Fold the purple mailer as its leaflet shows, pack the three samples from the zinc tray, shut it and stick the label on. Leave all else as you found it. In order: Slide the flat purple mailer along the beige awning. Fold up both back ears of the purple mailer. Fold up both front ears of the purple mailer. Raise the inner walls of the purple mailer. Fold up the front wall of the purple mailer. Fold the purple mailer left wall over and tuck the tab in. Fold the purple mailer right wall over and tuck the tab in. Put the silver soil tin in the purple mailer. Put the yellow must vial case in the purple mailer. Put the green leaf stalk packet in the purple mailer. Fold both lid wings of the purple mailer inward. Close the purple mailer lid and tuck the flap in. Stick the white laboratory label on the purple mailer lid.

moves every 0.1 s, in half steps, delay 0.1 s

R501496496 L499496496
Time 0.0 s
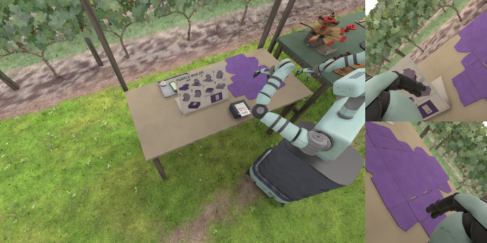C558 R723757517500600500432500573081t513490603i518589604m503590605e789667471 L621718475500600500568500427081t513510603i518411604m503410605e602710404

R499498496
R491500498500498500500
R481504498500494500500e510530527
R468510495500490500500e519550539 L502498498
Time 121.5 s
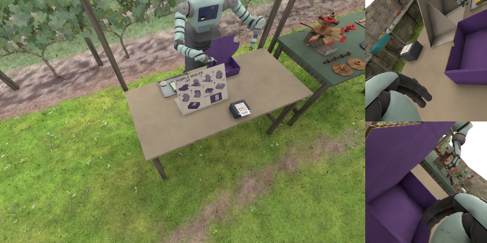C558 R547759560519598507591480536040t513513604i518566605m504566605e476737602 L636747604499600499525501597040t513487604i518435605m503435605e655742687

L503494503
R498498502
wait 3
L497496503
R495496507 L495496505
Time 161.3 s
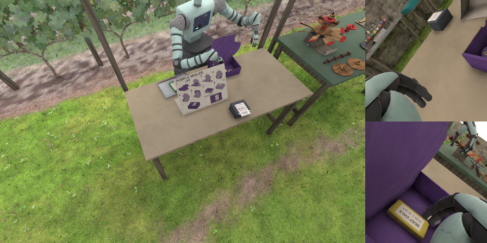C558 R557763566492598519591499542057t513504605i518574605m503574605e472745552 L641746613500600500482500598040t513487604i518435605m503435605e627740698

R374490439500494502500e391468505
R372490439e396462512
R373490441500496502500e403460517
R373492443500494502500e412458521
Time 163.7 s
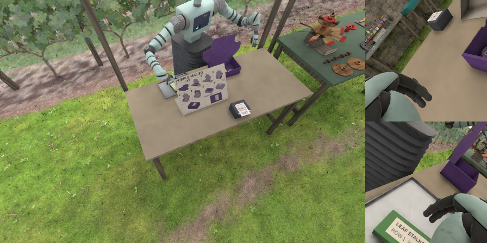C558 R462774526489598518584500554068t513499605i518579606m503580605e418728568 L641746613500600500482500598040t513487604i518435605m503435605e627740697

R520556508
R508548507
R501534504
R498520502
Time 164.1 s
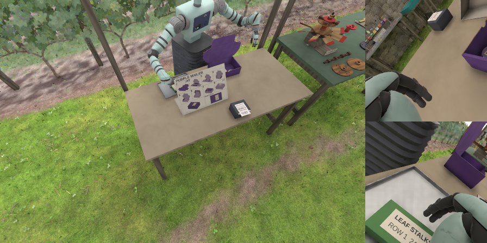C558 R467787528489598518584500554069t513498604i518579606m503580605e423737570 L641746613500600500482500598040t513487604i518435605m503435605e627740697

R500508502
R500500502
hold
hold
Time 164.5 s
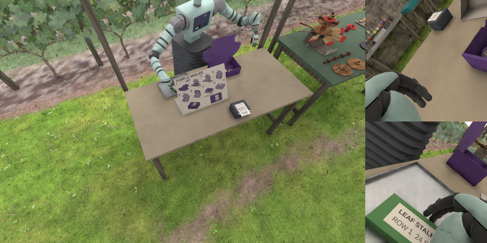C558 R467790528489598517584500554069t513498604i518579606m504580605e424739570 L641746613500600500482500598040t513487604i518435605m503434605e627740697

Rt500505500i500496500m500495500
hold
Rt500505500i500496500
Rt500505500i500496500m500495500
Rt500505500i500496500m500495500
Rt500505500i500496500m500495500
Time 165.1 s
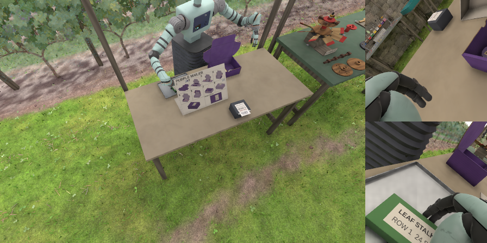C558 R467790528489598517584500554059t513503605i518575605m504575605e424739570 L641746613500600500482500598040t513487604i518435605m503435605e627740697

Rt500504500i500496500m500495500
Rt500499500i500495500m500495500
Rt500502500i500499500m500499500
Rt500507500i500498500
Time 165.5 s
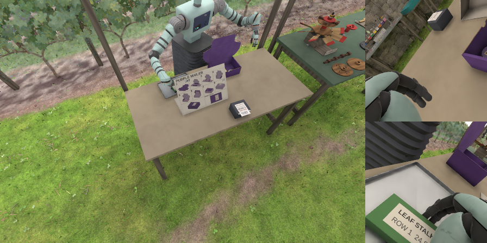C558 R467790528489598517584500554053t513505605i518570605m504571605e424739570 L641746613500600500482500598040t513487604i518435605m503435605e627740697

Rt500513500i500496500m500499500
Rt500513499i499495500m500498500
Ri499493500m500496500
hold
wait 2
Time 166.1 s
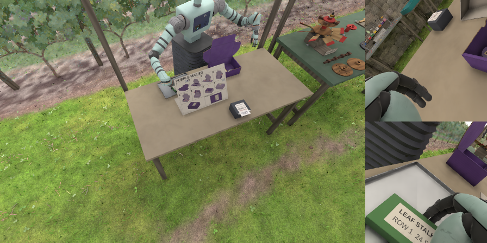C558 R467790528489598517584500554050t513508604i517571606m504571605e424739570 L641746613500600500482500598040t513487604i518435605m503435605e627740697

R498488502
R498470502e495490497
R507444503
R520420508
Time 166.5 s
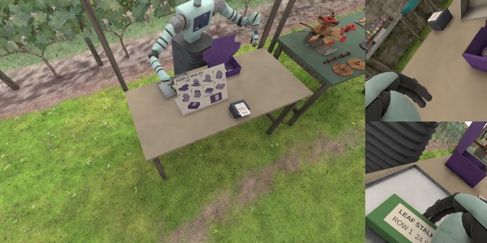C558 R467786528489598517584500554050t513508604i517571606m504571605e423738570 L641746613500600500482500598040t513487604i518435605m503435605e627740697

R545416517
R580430528500504500500
R604444535502506500500e520500477
R610452538502506498500
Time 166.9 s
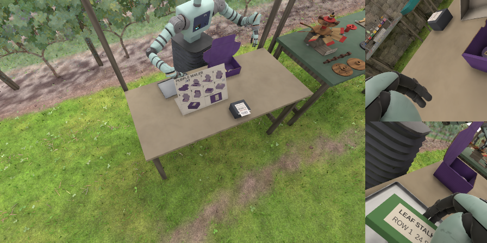C558 R480770532488598517585501552050t513508604i517571606m504571605e421730567 L641746613500600500482500598040t513487604i518435605m503434605e627740697

R610454538502506498500
R611454540500506498500
R613460541500508498500e557514461
R614468547502508498500e568524465
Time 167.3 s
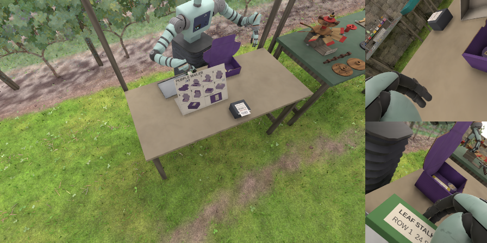C558 R504761540489598517587501549050t513508604i517571606m504571605e429730559 L641746613500600500482500598040t513487604i518435605m503435605e627740697

R613478551502506498500e575526468
R611490558500506498500e578530473
R612496562500506498500e586534480
R612498562499506496500e593534484
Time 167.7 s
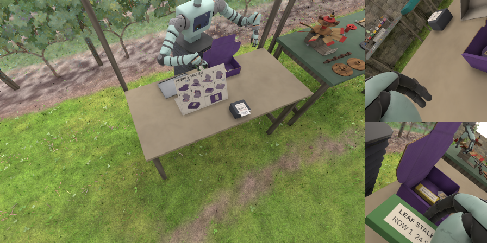C558 R528758552489598518589501545050t513508604i517571606m504571605e444735552 L641746613500600500482500598040t513487604i518435605m503434605e627740697

R611498560499506496500e598530489
R610498562502506498500e603526494
R605508559502506498500e601528505
R598528555500506498500e592536521
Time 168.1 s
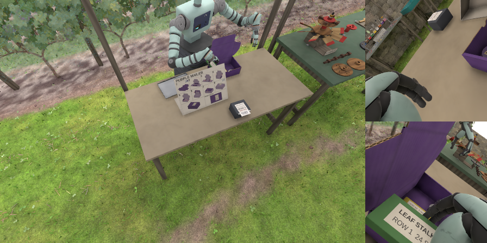C558 R552758565491598519591501541050t513508604i517571606m504571605e465741550 L641746613500600500482500598040t513487604i518435605m503435605e627740697

R574558541
R535586521
R508592509500502498500
R498580502
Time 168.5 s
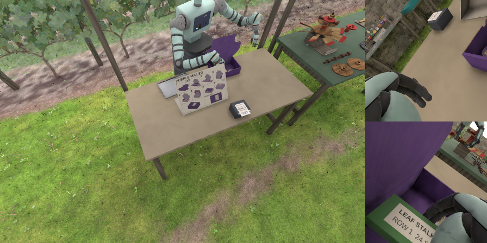C558 R565773573491598520592501539050t513508604i517571606m504571605e478749556 L641746614500600500482500598040t513487604i518435605m503434605e627740697

R498562500e497532535
R498550500
R498538500498500498500
R500526502
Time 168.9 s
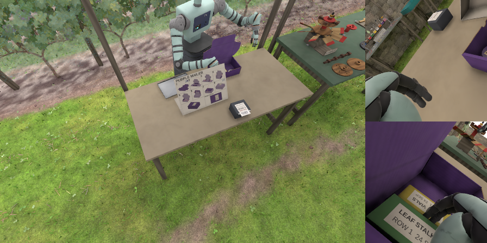C558 R565787573492598520592500538050t513508604i517571606m504571605e477757563 L641746614500600500482500598040t513487604i518435605m503435605e627740698

R498516500
hold
hold
hold
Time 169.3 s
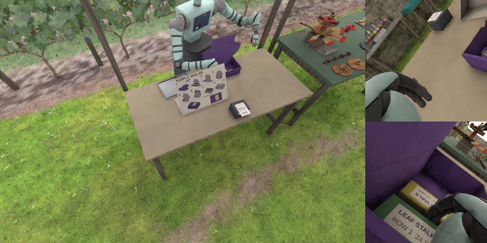C558 R565789573494598519592498538050t513508604i517571606m504571605e477758565 L641746614500600500482500598040t513487604i518435605m503435605e627740697

R500498500500500500500
hold
hold
hold
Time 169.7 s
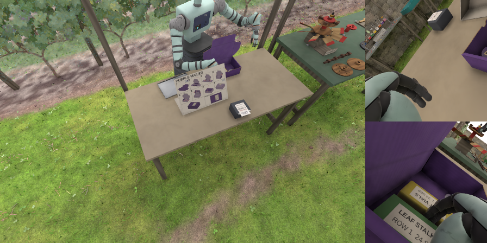C558 R565789572495598520592497538050t513508604i517571606m504571605e476758566 L641746613500600500482500598040t513487604i518435605m503435605e627740697

R498496500500500500500
hold
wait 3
R498498502t501506500i500497500m500498500 L501496504t500495500i500505500m500505500
R498494502t500499500i500499500m500499500 L506494507500500502500
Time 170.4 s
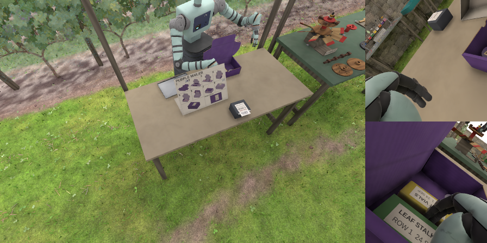C558 R565788572495598520592497538050t513508604i517571606m504571605e476758565 L641746614500600500482500598040t513487604i518435605m503435605e627740697

R498476502499500504500i500501500m500501500 L510494510498498502500t500497500i500501500m500501500
R496452501t500499500i500502500m500502500 L515494513498498502500t501488498i499507499m500503499
R496416499500500502500t500499500i500503500m500503500 L516494515499498504500t500498500i500501500m500501500
R492388493500504502500t500498500i500503500m500503500 L516494515499498504500t501490498i500507499m500504499
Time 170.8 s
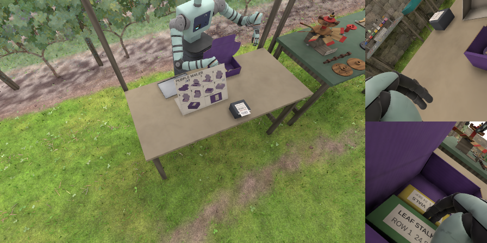C558 R565784573493598519592499538054t513506604i517572606m504572605e477756563 L644745615498600500481500598031t513482604i518439605m503438605e627740699

R482390475496520501500t500497500m500503500e490452453 L515494513499500504500t500504501i500498501m500500501
R468404454494540499500m500502500e467458462 L515492513501500504500
R455414434492558500500m500501500e447454464 L516492515500498502500t499506501
R448422421490568500500e440450468 L513492514498498502500
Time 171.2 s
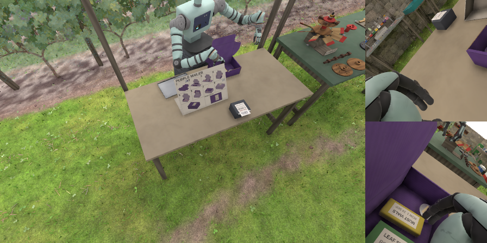C558 R561761567495598517597501523059t513504604i517575606m504576605e474745552 L648745618495600499481500598026t513479604i518441605m503440605e628738701

R449432425490564500500e446450475 L513492512499498504500
R457442435492556500500e459454480 L511494512
R469454451494544499500 L508496509500500502500
R479468468496530501500 L508498507
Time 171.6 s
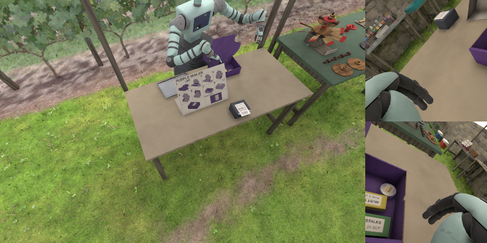C558 R552746550502599510597500476060t513503604i517575606m504576605e462734546 L651743621492600498480500598030t513482604i518440605m503439605e628737703

R488482484498514500500 L503496503
R495494495498504500500
hold
hold
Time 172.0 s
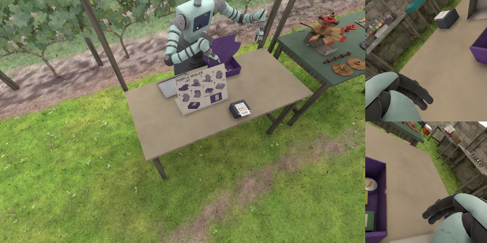C558 R549742546503600508593500462060t513503604i517575606m504576605e459730545 L652744622491600499480500598030t513482604i518440605m503439605e628737703

B499500499
B495504490
B489510474
R497494507 B481517458
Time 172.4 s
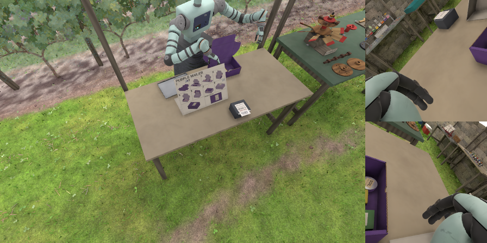C558 R548743546503600508592500461060t513503604i517575606m504576605e458730546 L651744620491600499481499598030t513482604i518440605m503439605e629737703

B476523445
B473526439
B473525439
B475522445
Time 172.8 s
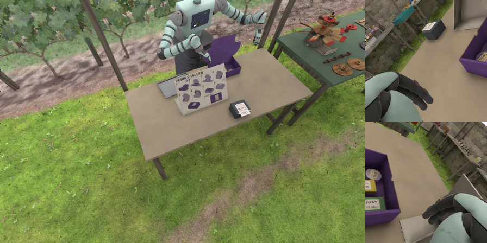C558 R530742555505600507585500448060t513503604i517575606m504576605e441730569 L644743613492600500496500600030t513482604i518440605m503439605e635737698

B481517456
B488511472
hold
hold
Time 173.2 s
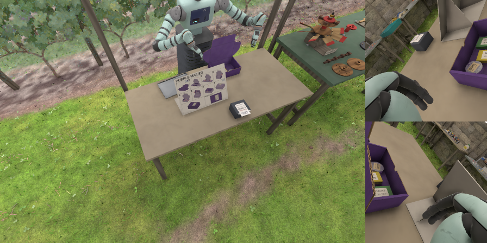C558 R517742565505600506577500437060t513503604i517575606m504576605e431731591 L637743608491600501510500600030t513482604i518440605m503439605e639737691

R503496512502512502500t500502500i500501500m500499500 L484492510504490499500 B500500500
R509488531507526505500t500507500i500495500m500493500 L469486527508476500500
R515480552510540508500t500512500i500490500m500488500 L455478549511464502500
R526478562512550510500t500512500m500488500 L444474553513456501500e525450529
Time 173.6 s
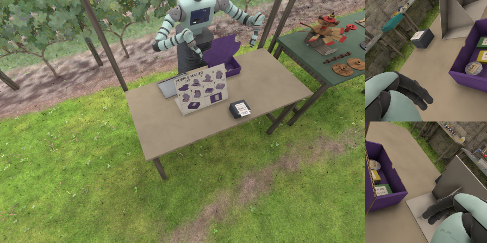C558 R517742567505600509571503429057t513505604i517575606m504574605e432728589 L634743609491600504501496600030t513482604i518440605m503439605e641735694

R538484555512548508500t500510500i500490500m500495500 L434480537513456501500e524446507
R550494542507540505500t500503500i500495500m500495500 L430488515509460502500e521448483
R551506530504526501500t500503500i500495500 L436502497504472501500e512472469
R543512519502514498500i500496499 L448512487502486502500
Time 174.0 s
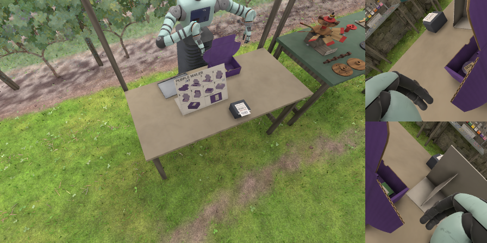C558 R526739580502599514543512410034t513517605i517563606m504564605e444715579 L620739617489599508470489595030t513482604i518440605m503439605e646724697

R530512514t501509498i500492498m500496499 L463514488500494502500
R517510513500502500500t500501500i500499500m500499500 L474510495
Ri500502500
R501498504 L494498501
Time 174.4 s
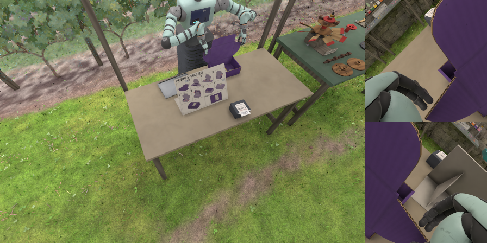C558 R533743583503599515536512408024t513521604i517557605m504560605e453714577 L612742614488599508463488592030t513482604i518440605m503439605e646723691

L498498500
hold
R498498500
hold
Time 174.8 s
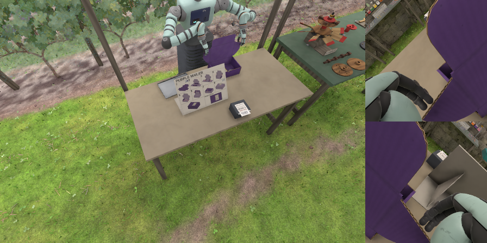C558 R533743583503599515536512408029t513519604i517560605m504560605e454714577 L612743614488599508463488592030t513482604i518440605m503439605e646724691

hold
R496498501
hold
hold
hold
